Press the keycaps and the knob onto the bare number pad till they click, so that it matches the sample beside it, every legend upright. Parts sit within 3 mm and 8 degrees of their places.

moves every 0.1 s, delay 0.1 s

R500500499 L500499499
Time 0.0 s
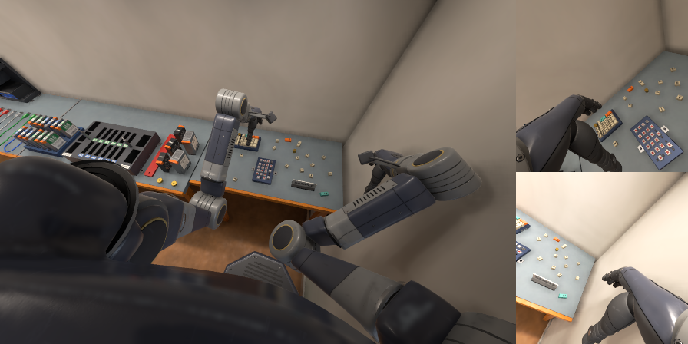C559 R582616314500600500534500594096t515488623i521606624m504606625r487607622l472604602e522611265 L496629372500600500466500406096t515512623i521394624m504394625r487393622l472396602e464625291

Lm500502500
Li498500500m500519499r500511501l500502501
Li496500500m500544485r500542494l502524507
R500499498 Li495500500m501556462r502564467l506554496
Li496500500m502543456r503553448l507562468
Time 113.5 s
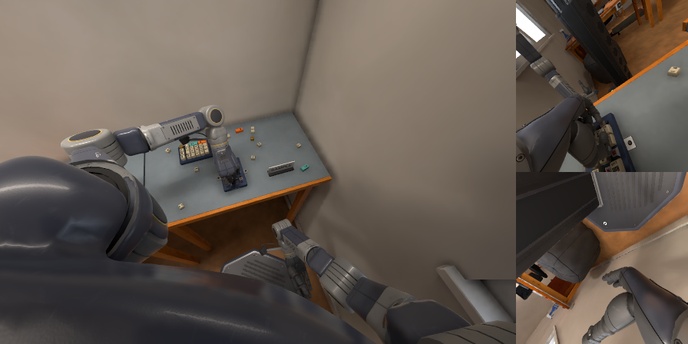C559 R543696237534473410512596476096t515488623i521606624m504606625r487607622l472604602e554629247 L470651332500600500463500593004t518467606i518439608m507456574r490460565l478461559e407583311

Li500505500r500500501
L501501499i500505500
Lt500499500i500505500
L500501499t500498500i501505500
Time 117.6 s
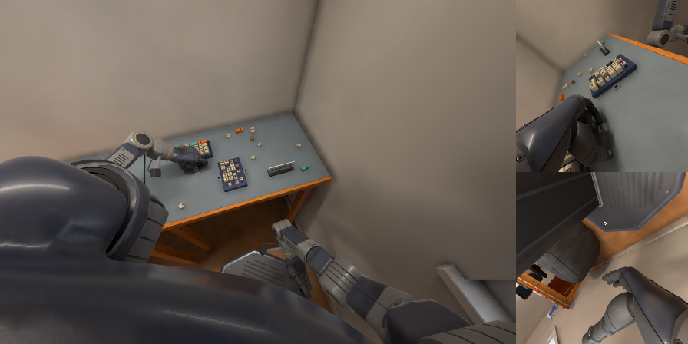C559 R543696237534473410512596476096t515488623i521606624m504606625r487607622l472604602e554629247 L437660347506600502406506466012t517473607i518435608m507456574r490460566l479461559e391593268

Lt501497500i501505500
L501499499t501496500i501505500
Lt500496500i501505500
Lt499496500i500505500
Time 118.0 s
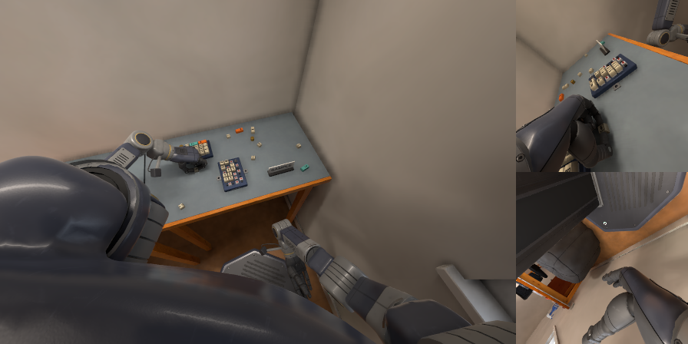C559 R543696237534473410512596476096t515488623i521606624m504606625r487607622l472604602e554629247 L437660347506600502406506466006t518470607i519441609m507456574r490460566l479461559e391593268

Lt500499499i500502499m500500499
Lt500498498i500503497m500500497r500499498l500500498
L500499499r500500497
L500497499t500496498i501506498m500500497l501500497
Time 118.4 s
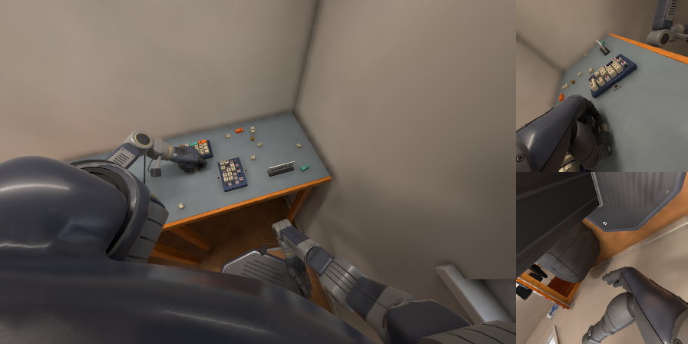C559 R543696237534473410512596476096t515488623i521606624m504606625r487607622l472604602e554629247 L437660347506600502406506466006t518469607i518441608m507456572r490460564l479460558e391593268

L505492498500495500500i501506498m500500497r500500497
L512485497500487500500m500500497r500500497l501499498
L518483495500480501500e492487486
L521485495500476501500m500500497r500499498l500499498e488477490
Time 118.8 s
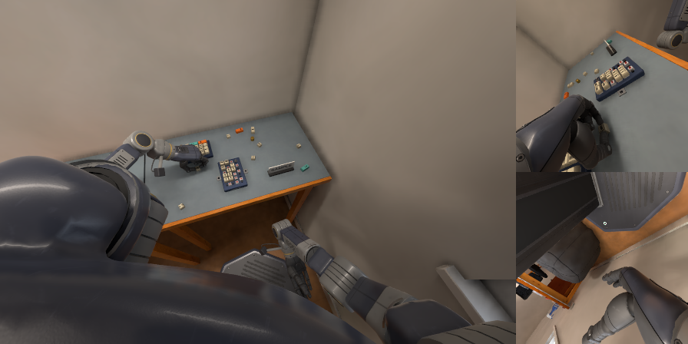C559 R543696237534473410512596476096t515488623i521606624m504606625r487607622l472604602e554629247 L441655347505600503413505450005t518469607i518441609m507456569r490460561l479460555e389591264

L522489494500475500500e490479494
L522490494500475499500
L523491494500475499500
L526492494500474500500
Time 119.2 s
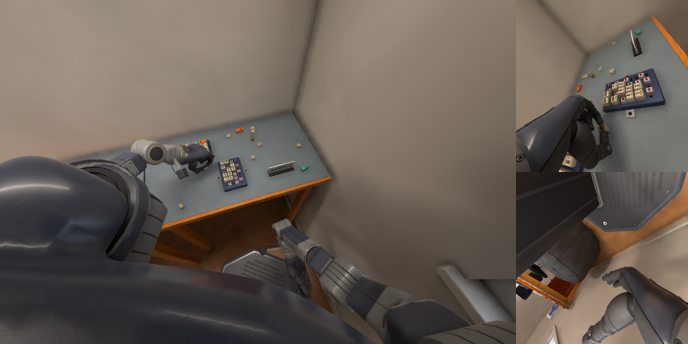C559 R543696237534473410512596476096t515488623i521606624m504606625r487607622l472604602e554629247 L449651345504600504433505426005t518469607i518441609m507456567r491459560l479459554e386585262

L527493494501473500500e517535494
L525492495501473500500e523539497
L526493495500472500500e527541506
L530496494500466501500e533541523
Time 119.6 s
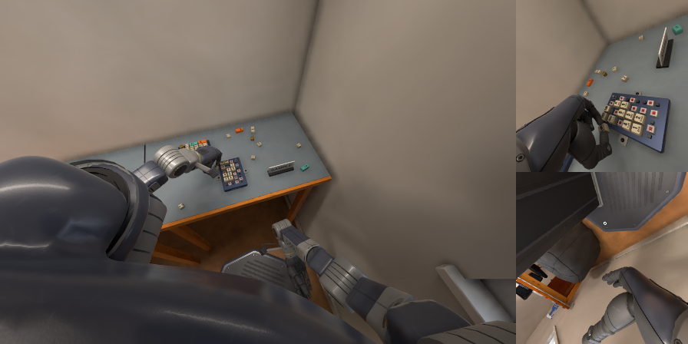C559 R543696237534473410512596476096t515488623i521606624m504606625r487607622l472604602e554629248 L462648343502600505472506404005t518469607i518441609m507456567r491459560l479459554e396602261

L534498493501460501500e542542538
L532502494501462501500e550541533
L525510494500470501500e551536517
L515511494500482501500
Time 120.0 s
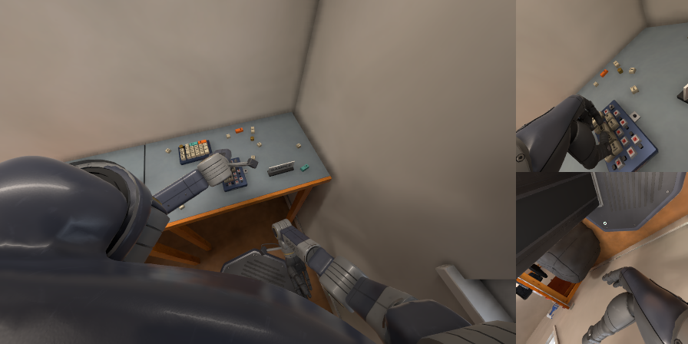C559 R543696237534473410512596476096t515488623i521606624m504606625r487607622l472604602e554629247 L474648340499600506520506402005t518469607i518441609m507456567r491459560l479459554e410616271

L506506496
L501501499500499500500
L500500499500500500500
hold
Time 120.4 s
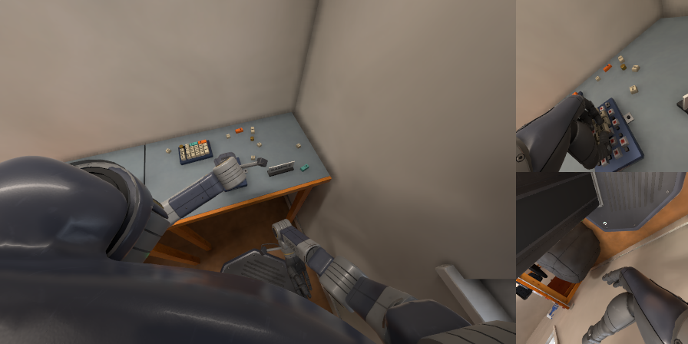C559 R543696237534473410512596476096t515488623i521606624m504606625r487607622l472604602e554629248 L476651340498600506530506405005t518469607i518441609m507456567r491459560l479459554e419621273

hold
L501500499500498500500
L501500499500495500500
L501501499500495500500
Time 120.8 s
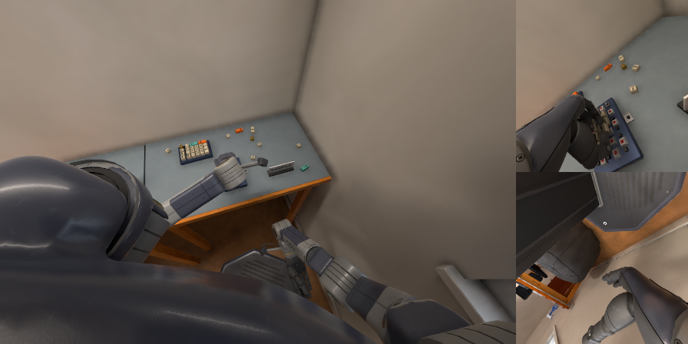C559 R543696237534473410512596476096t515488623i521606624m504606625r487607622l472604602e554629248 L476651340498600506534506406005t518469607i518441609m507456567r491459560l479459554e421622272

L501503499500497500500
L501504499
L500503499
L500502499
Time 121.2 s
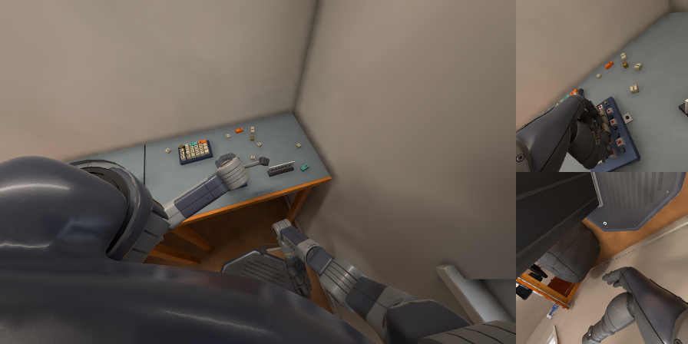C559 R543696237534473410512596476096t515488623i521606624m504606625r487607622l472604602e554629248 L477652339498600505536506407005t518469607i518441609m507456567r491459560l479459554e422623272

hold
L500500499
hold
Lr499499499
Lt500498499i501503499
Lt500501500i500499500r500501500
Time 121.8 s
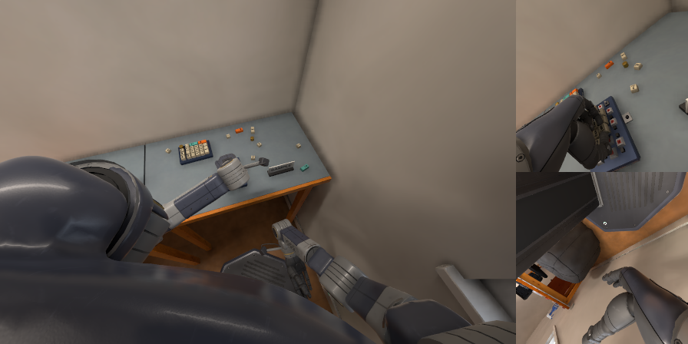C559 R543696237534473410512596476096t515488623i521606624m504606625r487607622l472604602e554629248 L476653340498600506536506407005t518469607i518441609m507456567r490459559l479459554e422623272

Lt500502500i500498500r501501501
Lt500503500i499497500
Lt500503500i499497500
Lt500501500
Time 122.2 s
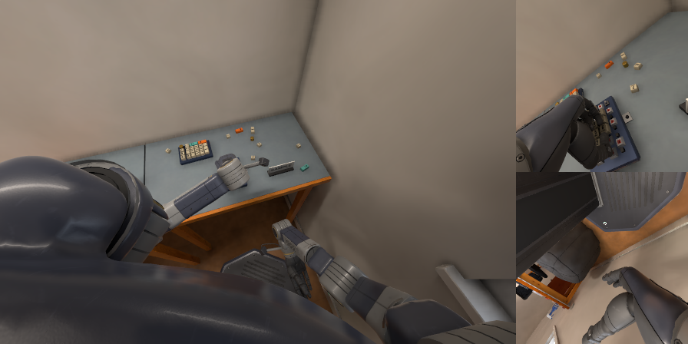C559 R543696237534473410512596476096t515488623i521606624m504606625r487607622l472604602e554629248 L476653340498600506536506407009t518472607i518439608m507456567r491459560l479459554e422623272

L500499499t500499500
L500498499i500498501
L500496499498500499500
L500494499495500498500t500499500i500498500m500500503r499500502l500500502
L501494499495500498500t500499499i500499499m500500505r499500503l500502503
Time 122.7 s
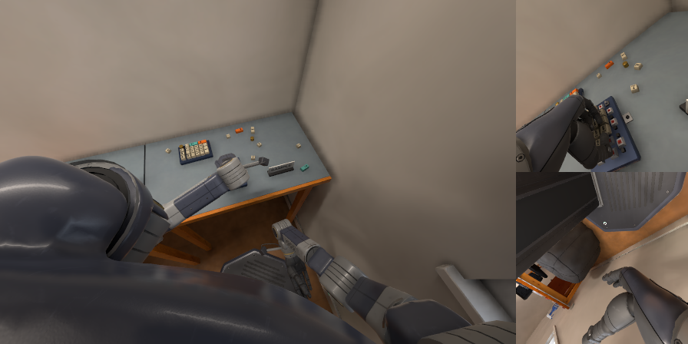C559 R543696237534473410512596476096t515488623i521606624m504606625r487607622l472604602e554629248 L476652340498600504536505407009t518471607i518437609m507456567r491459560l479459554e422623272

Li500500499m500500506r499500504
Lt500499499r500500504l500502503
Lm500500503r500500502l500500502
Li500502500r500500502l500500502
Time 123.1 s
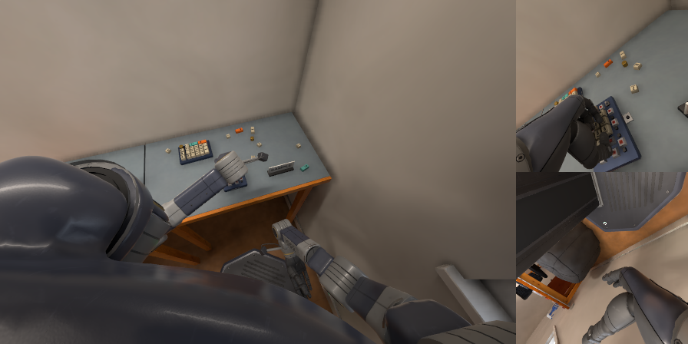C559 R543696237534473410512596476096t515488623i521606624m504606625r487607622l472604602e554629247 L477651339500600500536500407009t518470607i518436608m507456573r490460564l479461558e424624272

Lt500495500i501506500
L499500499
Li501506500
Li500506500
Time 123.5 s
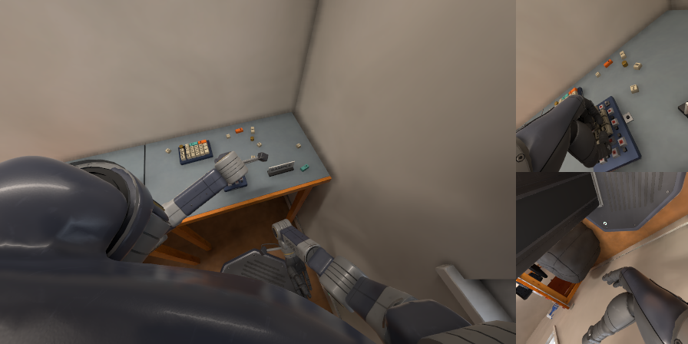C559 R543696237534473410512596476096t515488623i521606624m504606625r487607622l472604602e554629247 L476651339500600500536500407002t518466607i519441608m507456574r490460566l478461559e424624272

Li500506500
Lt500498500i501505499
Lt500497500
Lt499496500i500502499
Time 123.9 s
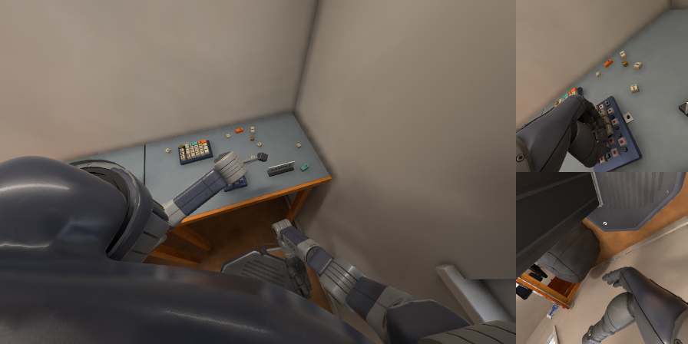C559 R543696237534473410512596476096t515488623i521606624m504606625r487607622l472604602e554629248 L476651339500600500536500407000t518464607i519448608m507456574r490460566l478461559e424624272

Lt500496500
L500500499t500496500
L500501499t500500499
Lt500498498i500503499m499500499r500500499l501499499
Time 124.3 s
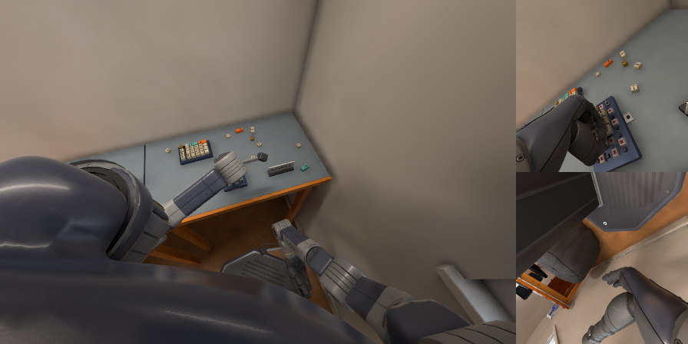C559 R543696237534473410512596476096t515488623i521606624m504606625r487607622l472604602e554629248 L476651339500600500536500407000t518460607i519448608m507456574r490460566l478461559e424624272

L500501499t500498498m500500497r500500497l501499498
Lt501496498i501504498
L500501499t500497499i500502499m500500497r500500497l500500498
L501502499m500500497r500499498l500500498
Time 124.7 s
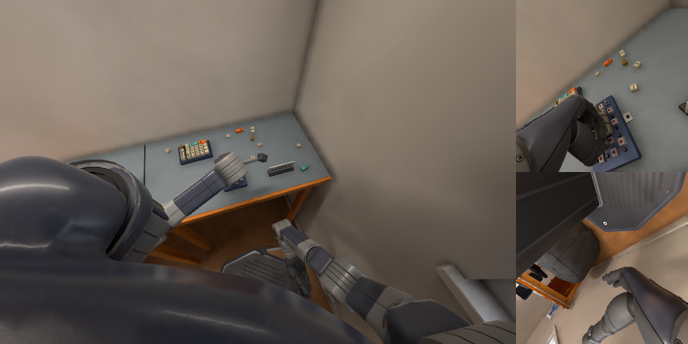C559 R543696237534473410512596476096t515488623i521606624m504606625r487607622l472604602e554629248 L476652339500600500536500407000t517461606i519450608m507456571r490460563l479460557e424624272

L501506499i500502499r500499498
L500510499
L500514498t501496498i501503498
L500519499t501495498i501504498m500500497r500499498l500499498
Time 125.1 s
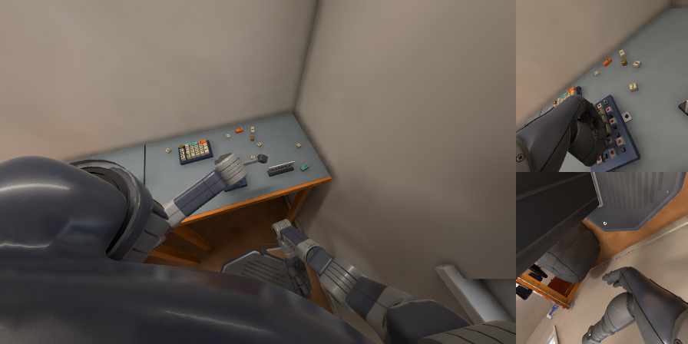C559 R543696237534473410512596476096t515488623i521606624m504606625r487607622l472604602e554629248 L476653340501600501536501407000t517461606i519450607m507456569r490459561l479460556e423624272

L500520499r500500497
Li500504501m500500497l500499498
Lm500500497r500499497l500499498
hold
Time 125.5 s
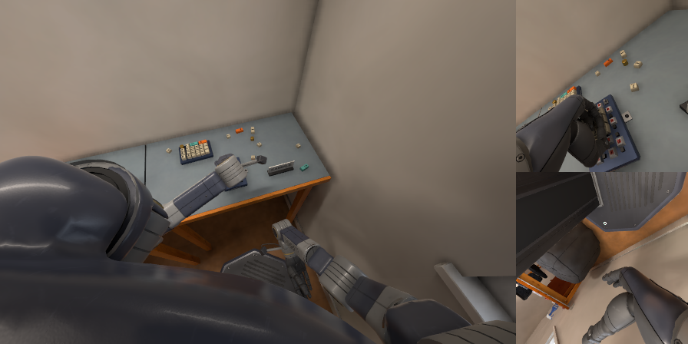C559 R543696238534473410512596476096t515488623i521606624m504606625r487607622l472604602e554629249 L476654341501600503537502407000t518461603i520449604m507456566r490459559l479459553e422623272

Lr500500498
L500509499t501498502i500501502r499500500
L501494499t500506504i498492504m500500502r500501504l501502502
L507486508498501502500t499514503i497482503m500501508r500501504l501503505
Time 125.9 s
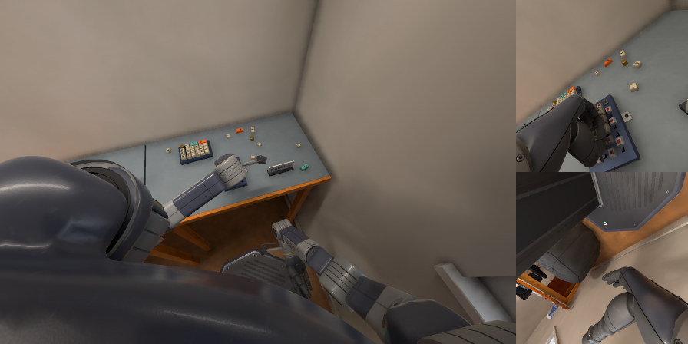C559 R543696238534473410512596476096t515488623i521606624m504606625r487607622l472604602e554629248 L476653340501600501536501407000t517460604i520449605m507456564r490458557l478459552e423624272

L517484522500503501500t499515501i497480501m500501507r500502508l500501504
L526490530501506501500t499513501i498486500m499500506l500501503e522500534
L533504538502513501500m499499504l500500502e509491542
L535515544503520500500t500503500l501501502e501487538
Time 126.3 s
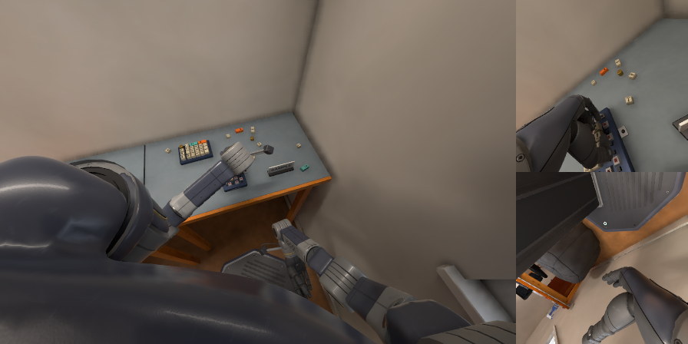C559 R542696237534473410512596476096t515488623i521606624m504606625r487607622l472604602e554629247 L484649350499600501530501404018t516476607i517429608m506457571r490460565l478461557e431624285

L526520534504525500500e493490518
L515518518505524499500l500500502e488494501
L506510506504515499500e490498496
Le496500497
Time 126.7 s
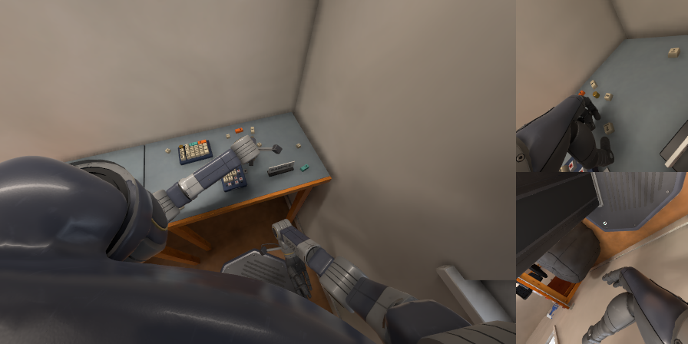C559 R542696237534473410512596476096t515488623i521606624m504606625r487607622l472604602e554629247 L494657362500600505497505400021t517478607i517428608m506456574r490460566l479461559e428621289

hold
L500500499
L500501499t501495500i501505500
L500504499
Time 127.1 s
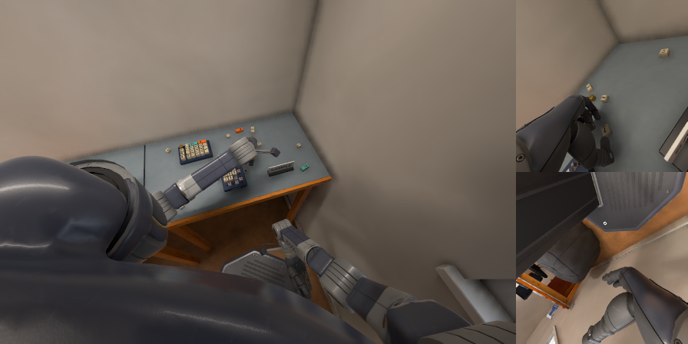C559 R542696237534473410512596476096t515488623i521606624m504606625r487607622l472604602e554629247 L494657363500600506495506400021t517478607i517428608m506456574r490460566l478461560e428621289

L500506499i501505500
L500505499i500505500
L501502499500501500500t500499500i500505500
L500501499t500499500i500505500
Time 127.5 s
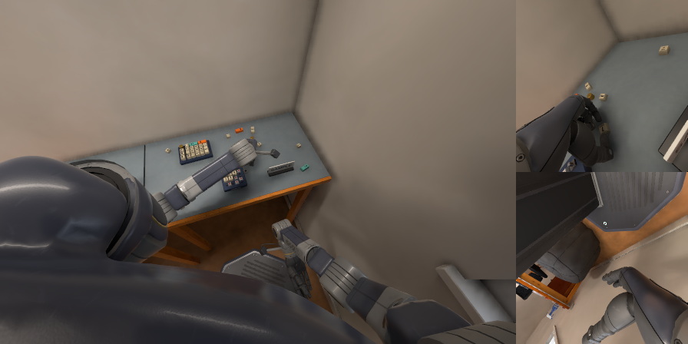C559 R542696237534473410512596476096t515488623i521606624m504606625r487607622l472604602e554629247 L494659363500600506495506400012t518473607i518435608m506456574r490460566l478461560e429621288

L500500499500500500500t500497500i501505500
Lt500496500i501505500
Lt500496500i501505500
Lt500496500i500505500
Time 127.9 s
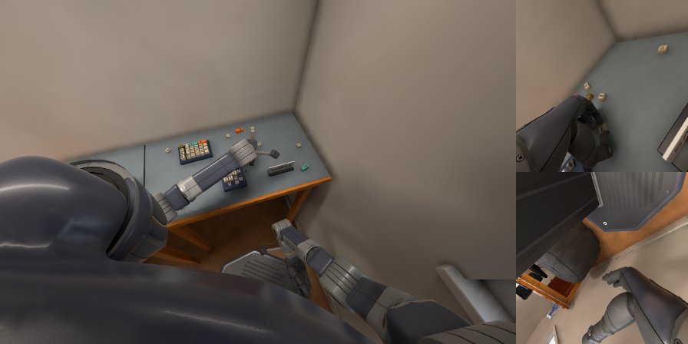C559 R542696237534473410512596476096t515488623i521606624m504606625r487607622l472604602e554629247 L494660363500600506495506400006t518470607i518440608m506456574r490460566l478461560e429621288

Lt500501499i500501499
Lt500498498i500503498m500500499r500499499l501499499
Lm500500497r500500497l501500497
L500498499t500496499i500504499
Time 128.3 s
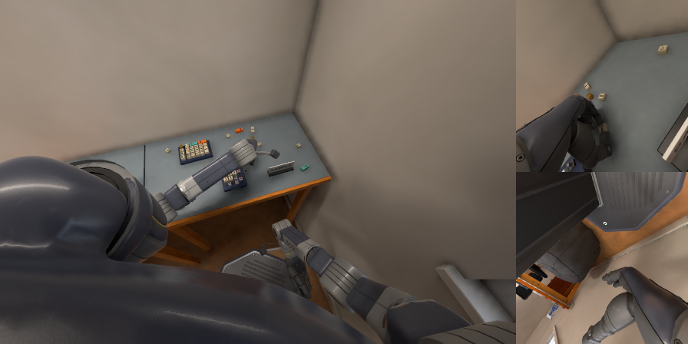C559 R542696237534473410512596476096t515488623i521606624m504606625r487607622l472604602e554629247 L494660363500600506495506400006t517470607i518441608m506456573r490460565l479461559e428621288

L499494499500501500500i501504498m500500497r500500497l500500497
L498487498500506500500m500500497r500500497l500500498
L496482496500512500500t500498498m500500497l500499498
L493481494500523500500m500500497r500499498l500499498e472485500
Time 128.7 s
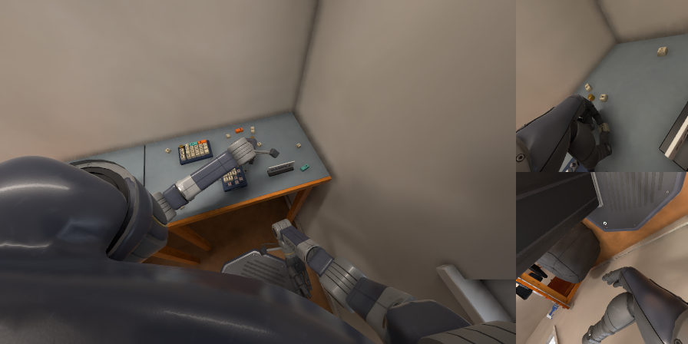C559 R542696237534473410512596476096t515488623i521606624m504606625r487607622l472604602e554629247 L494656362501600506488506401005t518469607i518441608m506456569r490460562l479461556e425620288

L490484492500533500500e460476502
L487488490500538500500e455467504
L487491489499541500500r500499499
L487493489499542500500
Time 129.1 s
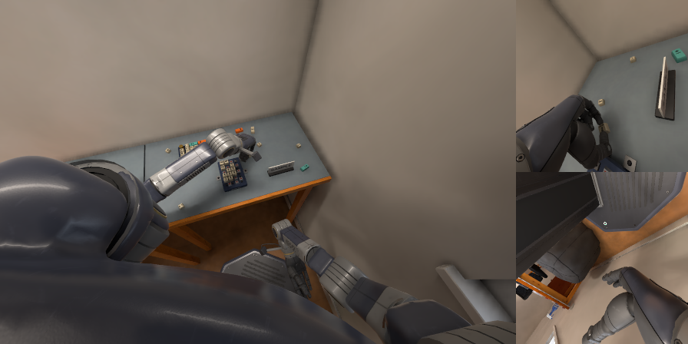C559 R543696237534473410512596476096t515488623i521606624m504606625r487607622l472604602e554629247 L489650359503600505443506418005t518469607i518441608m506456567r490459560l478460554e408607290

L487495489500540500500
L486496489500539499500
L485496489499540499500
L485497487499543499500
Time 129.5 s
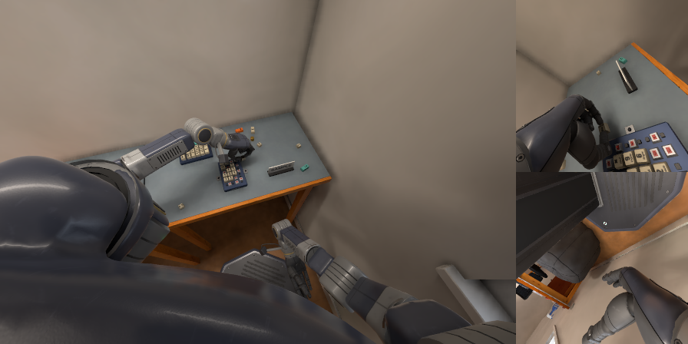C559 R543696237534473410512596476096t515488623i521606624m504606625r487607622l472604602e554629247 L484649355505600503410505458005t518469607i518441608m506456567r490459559l478460554e400595293

L485498486500546499500
L484499484500550500500
L482501483500554500500
L482502484500555500500e520485535
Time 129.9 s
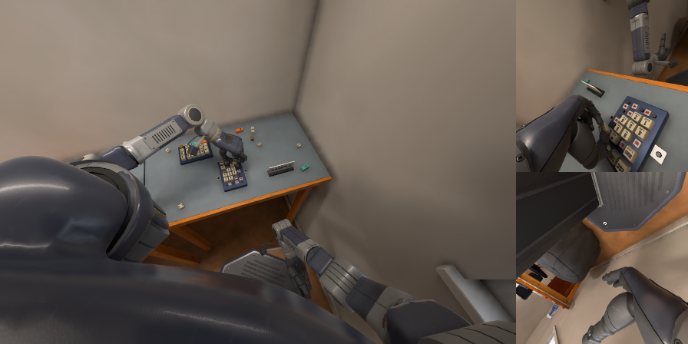C559 R543696237534473410512596476096t515488623i521606624m504606625r487607622l472604602e554629247 L476648348506600498406506534005t518469607i518441608m506456567r490459559l478460554e404591303

L484502485499552501500e522483535
L486503487499546501500e521486528
L488504489500537501500e517491520
L492504492500525501500
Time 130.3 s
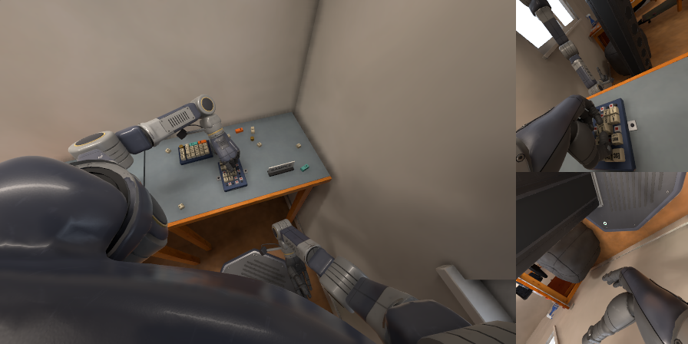C559 R543696237534473410512596476096t515488623i521606624m504606625r487607622l472604602e554629247 L470649342504600495446507584005t518469607i518441608m506456567r490459559l478460554e410586312

L495503494500515501500
L498502497500507501500
hold
hold
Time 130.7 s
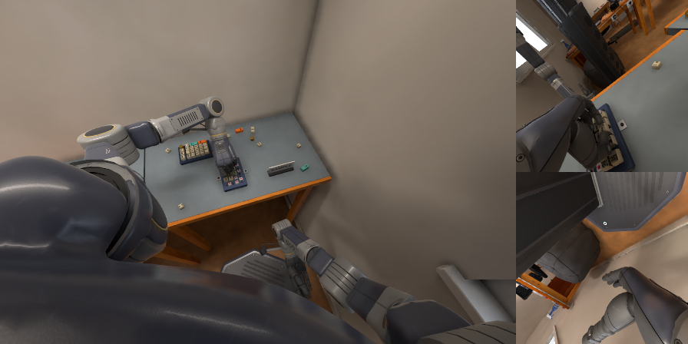C559 R543696237534473410512596476096t515488623i521606624m504606625r487607622l472604602e554629247 L467651340502600494470506595005t518469607i518441608m506456567r490459559l478460554e413584316

L500500499500496500500
L501501500500492500500
L501502499500494500500
L501503499
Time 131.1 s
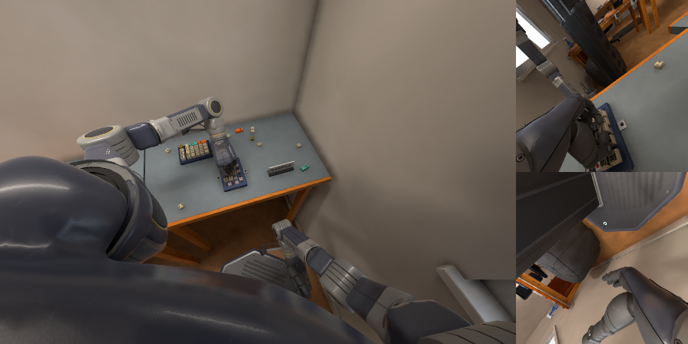C559 R543696237534473410512596476096t515488623i521606624m504606625r487607622l472604602e554629247 L467651341502600494463506593005t518469607i518441608m506456567r490459559l478460554e412585315

L501503499
L501503499
L500502499
hold
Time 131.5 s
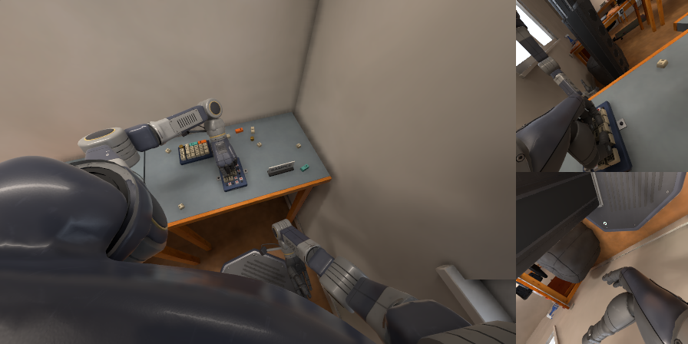C559 R543696237534473410512596476096t515488623i521606624m504606625r487607622l472604602e554629247 L467653341502600494463506593005t518469607i518440608m506456567r490459559l478460554e412586314

hold
Lt500499500i500503499
Lt501500500i500501500
Lt500502500i500499500
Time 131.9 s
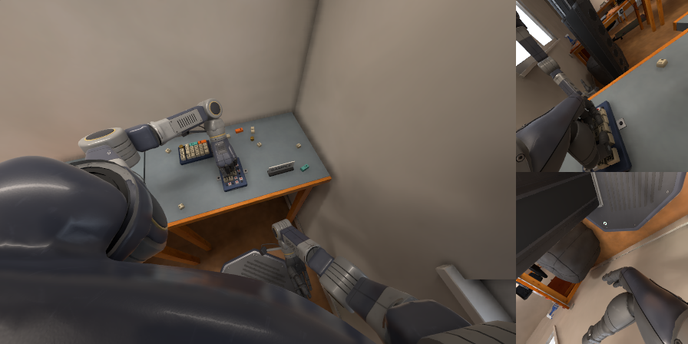C559 R543696237534473410512596476096t515488623i521606624m504606625r487607622l472604602e554629247 L467653341502600494463506593005t518468607i518440609m506456567r490459559l478460554e412586315

Lt500503500i500498500
hold
Li500498500
hold
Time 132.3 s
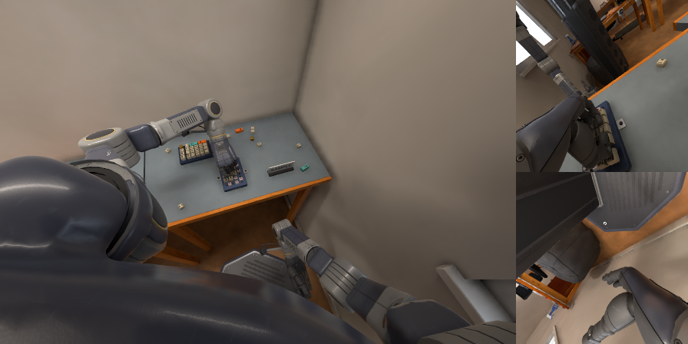C559 R543696237534473410512596476096t515488623i521606624m504606625r487607622l472604602e554629247 L467653341502600494463506593007t517470606i518439608m506456567r490459559l478460554e412586315

L501498499
L501496499502500501500t500502501
L501494498505500502500t500501501i499498500m500500501r500500501l500500501
L500494498505500502500t500498500i499499500m500500504r500501503l500501502
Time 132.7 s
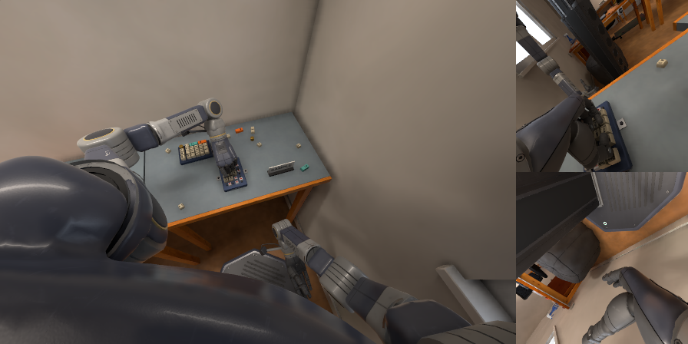C559 R543696237534473410512596476096t515488623i521606624m504606625r487607622l472604602e554629247 L468652341502600496463504593009t517471607i518438608m506456567r490459559l478460554e412586314

Lm500500505r500501505l500501504
L500499499501499500500m500500505r500501505l501501504
Lm500501503r500500502
L501499499m500500502r500500502
